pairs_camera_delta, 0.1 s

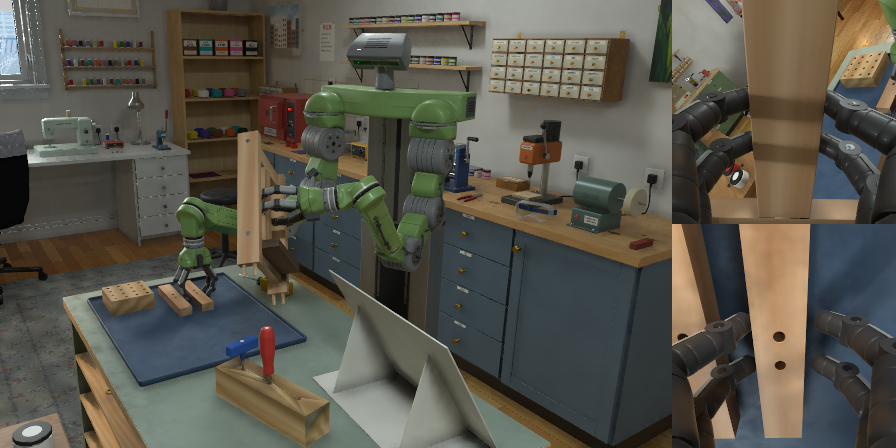R -424 210 1853, -2 96 28, 84 -14 53, 43, tips 18 -29 146, 18 30 147, -18 30 146, -18 -30 146. L -173 -39 1500, -98 12 16, 20 40 89, 42, tips 18 31 143, 18 -27 144, -18 -27 144, -18 31 145. Base. Camera 747, 2 -96 -28

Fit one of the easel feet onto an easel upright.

R: position x=+0 y=-1 z=+0 grip=-8 thumb thumb_x=+0 thumb_y=+4 thumb_z=+0 index index_x=+0 index_y=-5 index_z=+0 middle middle_x=+0 middle_y=-4 middle_z=+0 ring ring_x=+0 ring_y=+5 ring_z=+0 | L: position x=+1 y=-2 z=+0 rotation rx=-0.4 ry=+0.0 rz=+0.0 grip=-15 thumb thumb_x=+0 thumb_y=-48 thumb_z=-27 index index_x=+1 index_y=+59 index_z=-42 middle middle_x=+1 middle_y=+58 middle_z=-43 ring ring_x=+1 ring_y=-63 ring_z=-44 | base forward=+0 left=+0 turn_left=+0.0
